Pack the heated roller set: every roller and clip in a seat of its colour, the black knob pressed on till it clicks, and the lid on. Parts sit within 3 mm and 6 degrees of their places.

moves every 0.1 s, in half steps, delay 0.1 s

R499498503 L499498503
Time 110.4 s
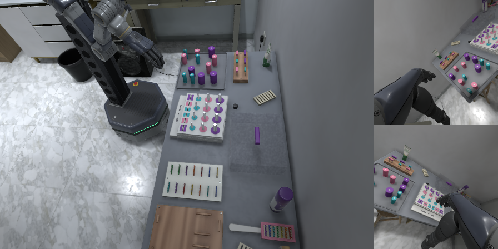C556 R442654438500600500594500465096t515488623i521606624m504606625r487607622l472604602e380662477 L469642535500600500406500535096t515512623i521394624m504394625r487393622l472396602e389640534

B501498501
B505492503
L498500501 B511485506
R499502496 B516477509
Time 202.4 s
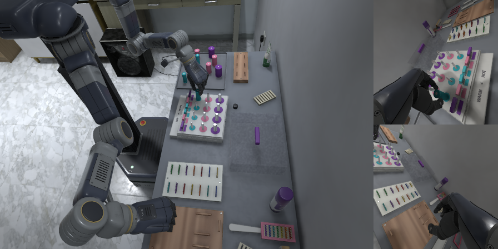C556 R464660284500600500595500531017t515524624i515569626m506544574r490540566l479539560e427640339 L488695428500600500436500577016t515475624i515433626m506455564r490459557l478459552e417673494

L493440522m500501507r500501504l501501505
L491434542m500499504r500500503l500500503
L486470568m500499504r500500502l500500503
L484514588m500500502r500500502l500500502
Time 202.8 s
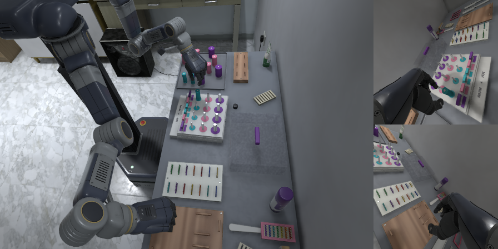C556 R464660284500600500595500531017t515524624i515569626m506544574r490540566l479539560e427640339 L487683434501600500436501577017t515475624i515431626m506456571r490460562l478460556e419672493

L482538594m500500502r500500502
L482546592r500500502
L482548590m500500502r500500502l501500501
L484546584
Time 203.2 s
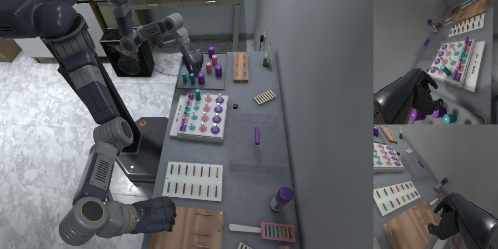C556 R464660284500600500595500531017t515524624i515569626m506544574r490540566l479539560e427640339 L483692454500600500436500577017t515475624i515431626m506456573r490460565l478460558e406673503

L488538560l500501501
L493530536l500501501
L496518516
L498506506
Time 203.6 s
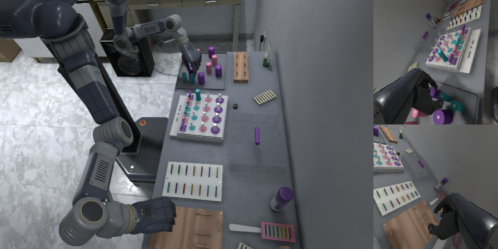C556 R464660284500600500595500531017t515524624i515569626m506544574r490540566l479539560e427640339 L481699465500600500436500577017t515475624i515431626m506456574r490460566l478461559e397672507

hold
hold
hold
L498508502
L496518502
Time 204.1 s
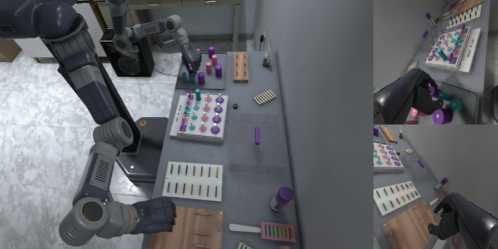C556 R464660284500600500595500531017t515524624i515569626m506544574r490540566l479539560e427640339 L481700465500600500436500577017t515475624i515431626m506456574r490460566l478461560e396671507

L496526502e496498512
L498526502
L500518502
L500508502
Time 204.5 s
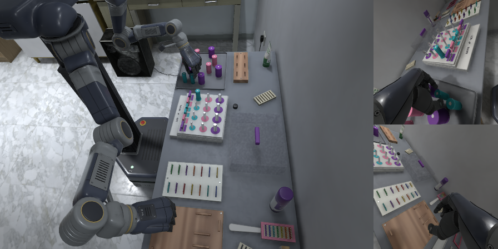C556 R464660284500600500595500531017t515524624i515569626m506544574r490540566l479539560e427640339 L481705465500600500436500577017t515475624i515431626m506456574r490460566l478461560e395671509

hold
hold
L498500502
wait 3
Lt500495500i500505500
hold
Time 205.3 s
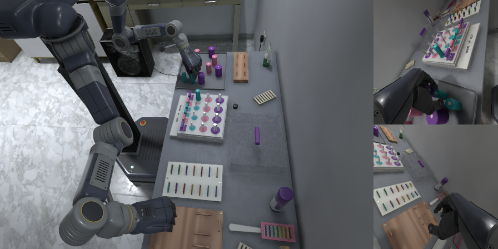C556 R464660284500600500595500531017t515524624i515569626m506544574r490540566l479539560e427640339 L481706465500600500436500577017t515475624i515431626m506456574r490460566l478461560e395671509

Lt500495500i500506500
Lt500496500i500506500
Lt500501500i500504500
L498496500t501494498i501506498l500500499
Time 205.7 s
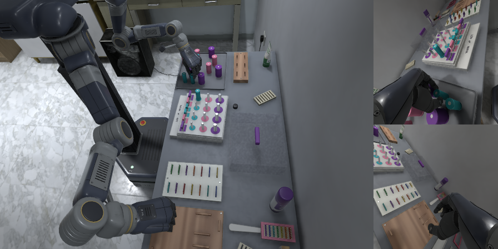C556 R464660284500600500595500531017t515524624i515569626m506544574r490540566l479539560e427640339 L481706465500600500436500577010t515471625i515436626m506456574r490460566l478461560e395671509

L498484494t501487496i502512496m500500497r500500497l501500497
L501470480t502481494i503515494
L503456458m500500497r500500497
L504446436i502516494m500500497r500500497l501499497
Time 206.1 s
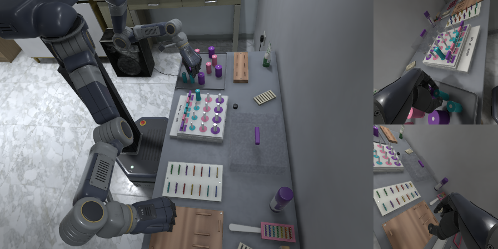C556 R464660284500600500595500531017t515524624i515569626m506544574r490540566l479539560e427640339 L481703463500600500436500577008t515470624i516438625m506456572r490460564l479461557e396671509

L506442426m500500497
L506440424m500500497r500500497
L504442424m500500497r500500497l500500498
L504442424
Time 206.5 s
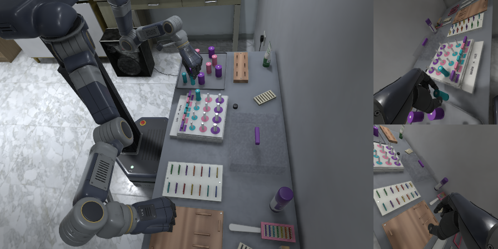C556 R464660284500600500595500531017t515524624i515569626m506544574r490540566l479539560e427640339 L483690448500600500436500577008t515470624i515438625m506456569r490460561l479460555e407673502

L504442424m500500497r500499497l500500498
L506442424
L506446424m500500497l500499499
L504458424
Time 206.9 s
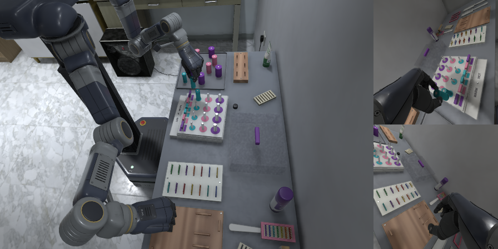C556 R464660284500600500595500531017t515524624i515569626m506544574r490540566l479539560e427640339 L484678430500600500436500577008t515470624i515438625m507456565r490460557l479460552e421672491

L504500434m500499498r499499499l500499499
L503542450
L501550476
L498540496r500498499
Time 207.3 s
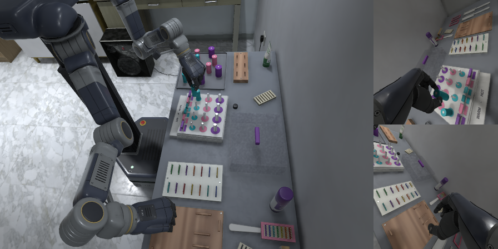C556 R464660284500600500595500531017t515524624i515569626m506544574r490540566l479539560e427640339 L485677415500600501436499577008t515470624i515438625m507455563r490459556l478459551e427669483

L498524502
L498508502
hold
hold
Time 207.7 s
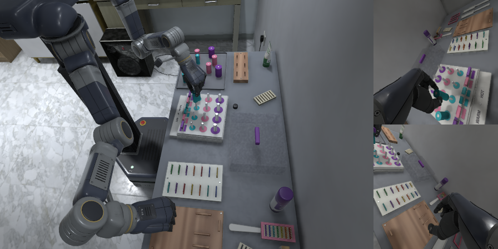C556 R464660284500600500595500531017t515524624i515569626m506544574r490540566l479539560e427640339 L485683414500600500436500577008t515470624i515438625m507455563r490457556l478459551e425670485

hold
hold
L498502504
L498506502
L500510502
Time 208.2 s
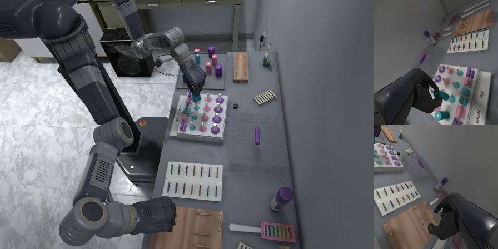C556 R464660284500600500595500531017t515524624i515569626m506544574r490540566l479539560e427640339 L485684414500600500436500577008t515470624i515438625m507455563r490457556l478459551e425670485

L498514502
L498526502
L498538502
L498540502
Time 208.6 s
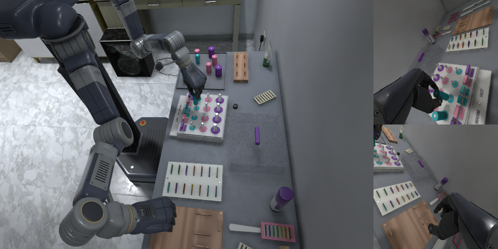C556 R464660284500600500595500531017t515524624i515569626m506544574r490540566l479539560e427640339 L485689414500600500436500577008t515470624i515438625m507455563r490457556l478459551e423671487

L498536502
L498524502
L498512502
hold
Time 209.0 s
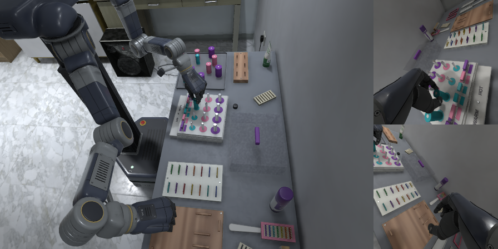C556 R464660284500600500595500531017t515524624i515569626m506544574r490540566l479539560e427640339 L485696414500600500436500577008t515470624i515438625m507455563r490457556l478459551e421672489

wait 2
Lt501491498i501508498
Lt500499500i500501500
Lt500502500i500499500
Lt500503500i500498500
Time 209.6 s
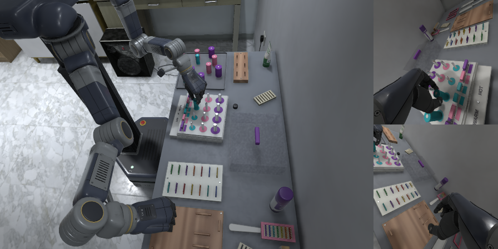C556 R464660284500600500595500531017t515524624i515569626m506544574r490540566l479539560e427640339 L485696414500600500436500577010t515471624i515437625m507455563r490457556l478459551e421672489

Lt500503500i500497500
L500494502t500506500i500492500m500500502r500501502l500501502
L500476502m500502507r500503503l501503503
L500456508m500501506r500502506l500502505
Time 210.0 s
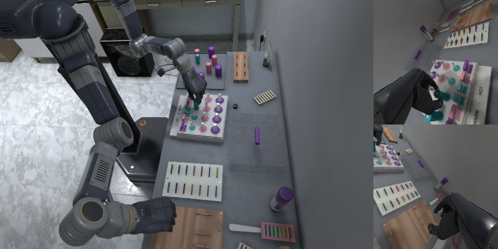C556 R464660284500600500595500531017t515524624i515569626m506544574r490540566l479539560e427640339 L486695414500600500436500577017t514475624i515432625m507455564r490458557l478459552e421672489

L505448534500502500500m500500506r500501504
L514454564500506500500m500500505r500500503l500500502
L522482589500506500500m500501505r500500502l501500502
L525510601500506500500m500500502r500500502
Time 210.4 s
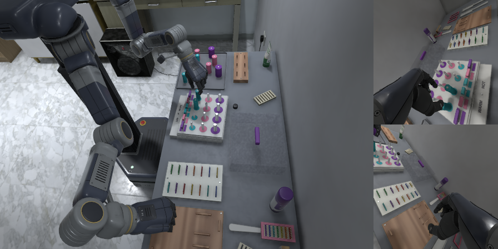C556 R464660284500600500595500531017t515524624i515569626m506544574r490540566l479539560e427640339 L488685424500600500438501578021t514478624i515428625m507456572r490460562l478461556e423671489

L525522605500508500500m500500502r500500502l501500502
L525522605500508500500r500500502l500500502
L525522605500508500500r500500502
L525522603502508500500r500500502
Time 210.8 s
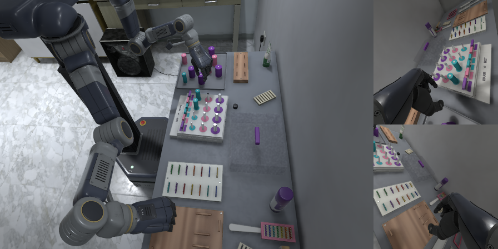C556 R464660284500600500595500531017t515524624i515569626m506544574r490540566l479539560e427640339 L494690446500600499442501582021t514478624i515428625m507456574r490460564l479461559e418673495

L525522603502508500500
L523522605500508500500
L525522603500508500500
L524522597500508500500e528496489
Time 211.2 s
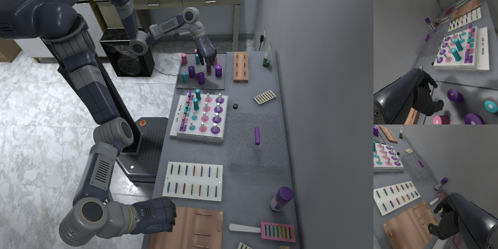C556 R464660284500600500595500531017t515524624i515569626m506544574r490540566l479539560e427640339 L500695469500600499447501585021t514478624i515428625m507456574r490460566l478461559e418673496

L516522572
L509522542502504500500
L503514520502502500500
hold
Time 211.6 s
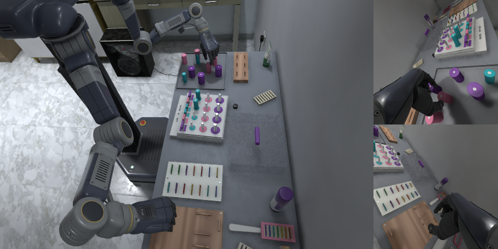C556 R464660284500600500595500531017t515524624i515569626m506544574r490540566l479539560e427640339 L503700483500600500451500587021t514478624i515428625m507456574r490460566l478461559e422672495

L500500502
hold
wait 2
L496508502
L496516502
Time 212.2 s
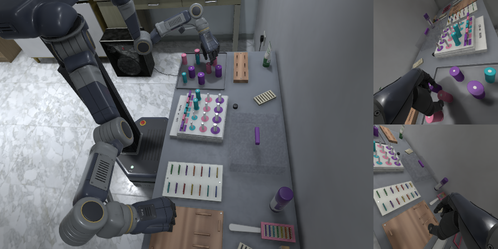C556 R464660284500600500595500531017t515524624i515569626m506544574r490540566l479539560e427640339 L504700483500600500451500587021t514478624i515428625m507456574r490460566l478461559e423672495

L498524502
L498526502
L498520502
hold
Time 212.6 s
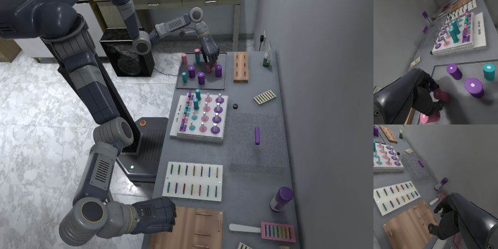C556 R464660284500600500595500531017t515524624i515569626m506544574r490540566l479539560e427640339 L503705483500600500451500587021t514478624i515428625m507456574r490460566l478461559e421672496

L498502502
hold
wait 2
Lt501496500i500505500
hold
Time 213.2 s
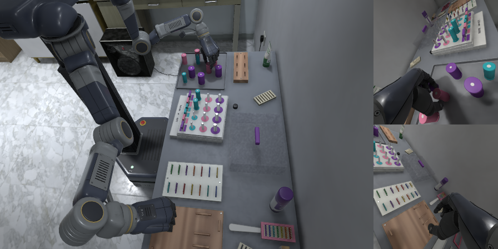C556 R464660284500600500595500531017t515524624i515569626m506544574r490540566l479539560e427640339 L503706483500600500451500587021t514478624i515428625m507456574r490460566l478461559e420673496

Lt501496500i500505500
Lt500496500i500505500
Lt500499500i500503500
L500496502t500495499i500506498m500500499
L498478500t501489497i502512496m500500497r500500497l501499498
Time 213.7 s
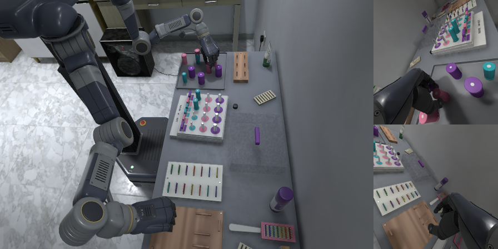C556 R464660284500600500595500531017t515524624i515569626m506544574r490540566l479539560e427640339 L503706483500600500451500587014t515474624i515433626m507456574r490460566l478461559e420673496

L498456494500498500500t501483495i502516494
L497438470500496500500i502515495m500500497r500500497l501499497
L495432442500492500500t502483496m500500497r500500497
L492446418500488500500m500500497l500500498
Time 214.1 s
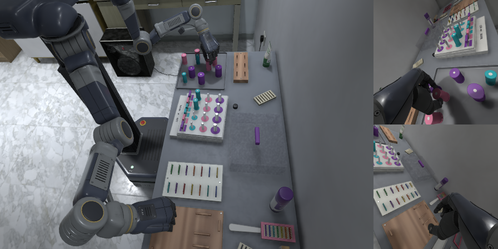C556 R464660284500600500595500531017t515524624i515569626m506544574r490540566l479539560e427640339 L503698480500600500449500586012t515473624i515436625m507456572r490460563l479460557e422672495

L492464404500488500500m500500497r500500497l500500498
L493474400500488500500
L493476400498486500500m500500497r500499497l500499498
L493474398498486500500
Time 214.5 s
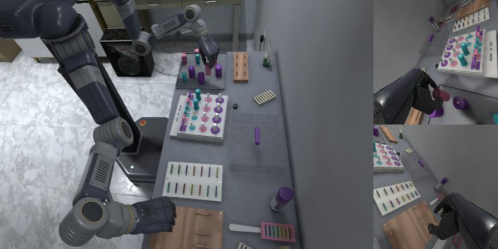C556 R464660284500600500595500531017t515524624i515569626m506544574r490540566l479539560e427640339 L502689459500600501442499581012t515473624i515435625m507456568r490460560l479460554e422672493

L493474398498486498500m500500497r500499497l500499498
L493474400498486498500
L490478408500488500500m500499497r499499498l500499498
L494492432500490500500
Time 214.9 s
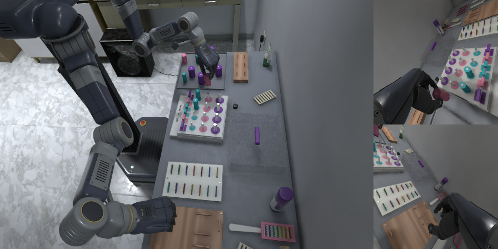C556 R464660284500600500595500531017t515524624i515569626m506544574r490540566l479539560e427640339 L501683436500600500433500575012t515473624i515435625m507456565r490459557l478459552e426671488

L497506460
L496508484498498500500
hold
hold
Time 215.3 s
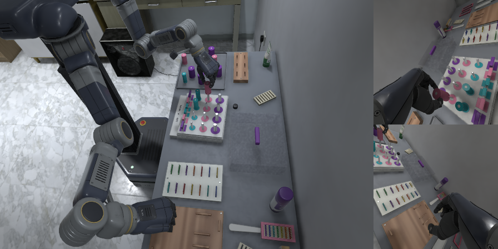C556 R464660284500600500595500531017t515524624i515569626m506544574r490540566l479539560e427640339 L500683425500600500430500571013t515473624i515435625m507455563r490458556l478458551e428669484

hold
hold
L498502504
L498506504
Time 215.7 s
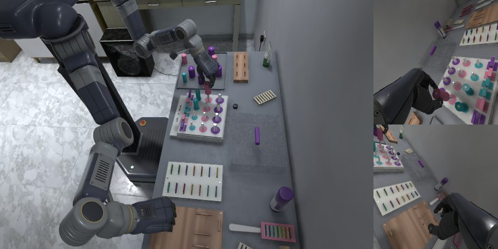C556 R464660284500600500595500531017t515524624i515569626m506544574r490540566l479539560e427640339 L500683425500600500430500571013t515473624i515435625m507455563r490458556l478458551e428670484

L498510504
L498514504
L498526502
L498538502
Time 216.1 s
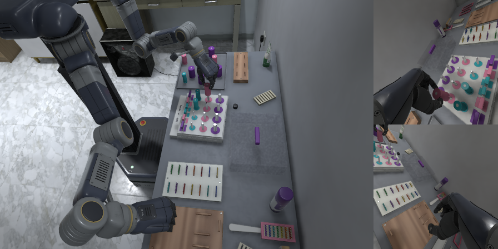C556 R464660284500600500595500531017t515524624i515569626m506544574r490540566l479539560e427640339 L500686426500600500430500571013t515473624i515435625m507455563r490458556l478458551e427670485

L498540502
L498536502
L498524502
L498512502
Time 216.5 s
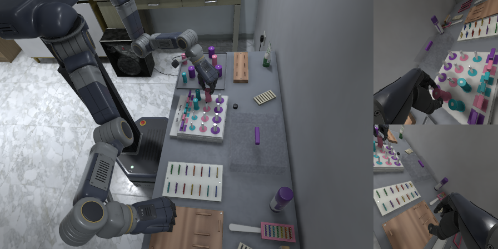C556 R464660284500600500595500531017t515524624i515569626m506544574r490540566l479539560e427640339 L500695426500600500430500571013t515473624i515435625m507455563r490458556l478458551e424671488

Lt501487496i502513497r500499500
Lt500492498i501508499
Lt501492498
hold
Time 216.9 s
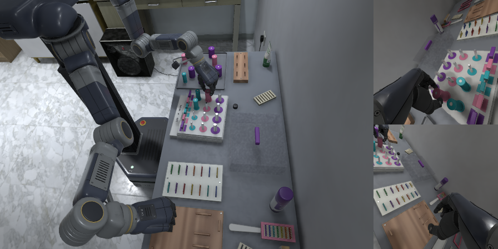C556 R464660284500600500595500531017t515524624i515569626m506544574r490540566l479539560e427640339 L500696426500600500430500571013t515473624i515434626m507455563r490457556l478458551e424671488

Lt501494498i501507498
Lt500498499i500503499
Lt500501500i500499500
Lt500502500i500498500
Lt500503500i500497500
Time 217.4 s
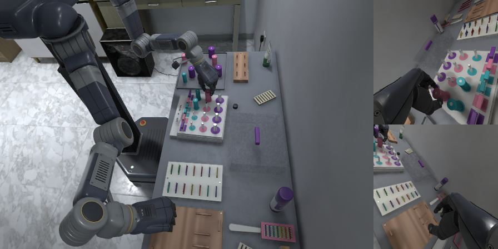C556 R464660284500600500595500531017t515524624i515569626m506544574r490540566l479539560e427640339 L500696426500600500430500571015t515474624i515433626m507455563r490457556l478458551e424671488

Lt500504500i500496500
L498494502t500506500i500493500m500501505r500502503l500502504
L498478502m499501506r500502507l500501503
L500460506m499500506r500500505l501502506
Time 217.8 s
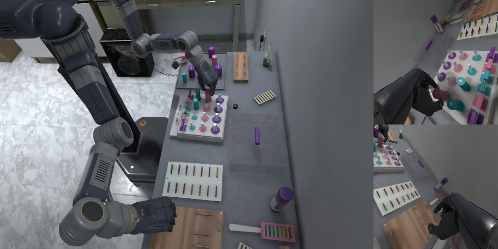C556 R464660284500600500595500531017t515524624i515569626m506544574r490540566l479539560e427640339 L500695426500600500430500571021t515478624i515428626m507455564r490458557l478459552e424671488

L507446526m499500506r500500503l501500503
L515446550m500500505r500500502l500500503e512494488
L520476573m500501504r500500502l500500502
L524512589m500500502r500500502
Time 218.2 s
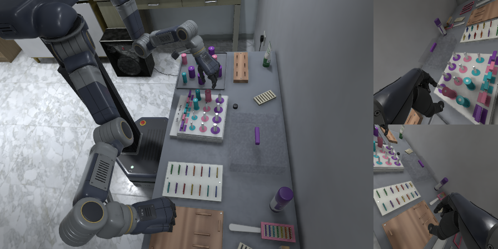C556 R464660284500600500595500531017t515524624i515569626m506544574r490540566l479539560e427640339 L502685431500600500430500571025t514481624i515424626m506456572r490459562l478460557e426670486

L528528597r500500502
L530530595m500500501l501500501
L528530593
L528530593i500501500r500501501
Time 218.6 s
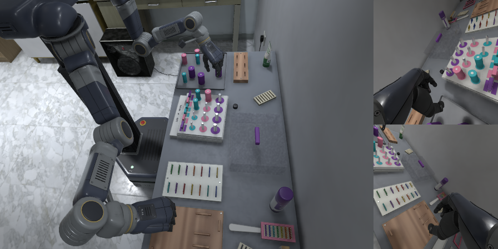C556 R464660284500600500595500531017t515524624i515569626m506544574r490540566l479539560e427640339 L508690451500600499430500571026t515481624i515424626m506457574r490459565l478460558e425671491

L528530591l500501501
L524530585
L516526562
L509522536
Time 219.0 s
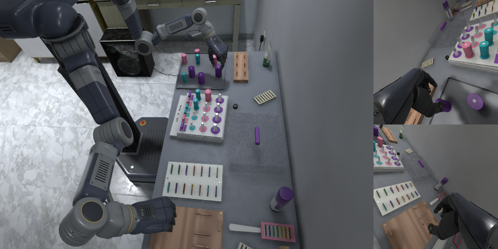C556 R464660284500600500595500531017t515524624i515569626m506544574r490540566l479539560e427640339 L514696470500600499430500571025t515481624i515425626m506457574r490460566l479461560e426671493

L504514516
L500504506
hold
hold
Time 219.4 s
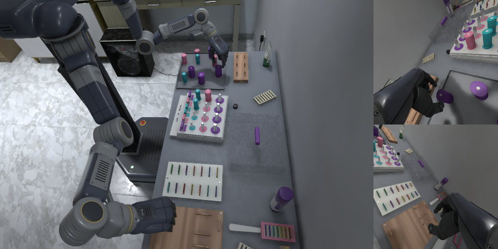C556 R464660284500600500595500531017t515524624i515569626m506544574r490540566l479539560e427640339 L516700475500600499430500571025t515481624i515425626m506457574r490460566l479461560e427671493

hold
L498508502
L498518502
L498524502
L498526502
